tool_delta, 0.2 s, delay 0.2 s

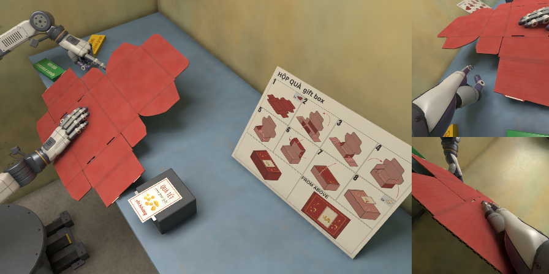R -433 857 745, 59 57 58, 34 -82 46, 29, tips 52 105 74, 27 144 96, 4 154 101, -18 145 96, -40 123 84. L -459 791 1023, 14 99 -4, -95 14 27, 0, tips 38 -83 86, 27 -143 97, 6 -40 64, -10 -38 59, -21 -38 55. Camera 1604, 0 76 65, 100 1 0

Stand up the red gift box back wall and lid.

R500495506500499499501t506498501i500499502m501498501r500497504l500498501 L513446512500500502500t500501500i500500500m500500500r500500500l501500500
